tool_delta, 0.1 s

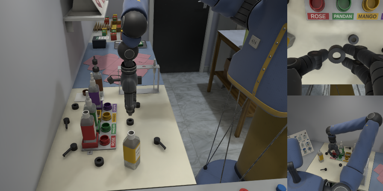R -55 563 753, 0 100 1, -3 -1 100, 26, tips 0 -24 176, 15 25 178, -15 25 178. Base. Camera 710, 0 55 83, 100 0 0

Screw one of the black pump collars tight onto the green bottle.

R546504448500501476485t500508497i500494498m500493498 B500500500
